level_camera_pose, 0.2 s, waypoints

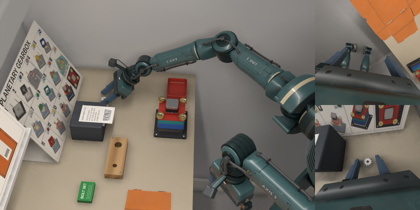R -170 1250 1243, -71 71 -6, -8 0 100, 46. L 196 1022 649, 0 100 0, -51 0 86, 110. Base. Camera 1268, 2 72 69, 100 -2 0
R457813561429571494492500600046 L549755412500600500449500586110 B500500500

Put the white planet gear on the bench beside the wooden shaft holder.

hold
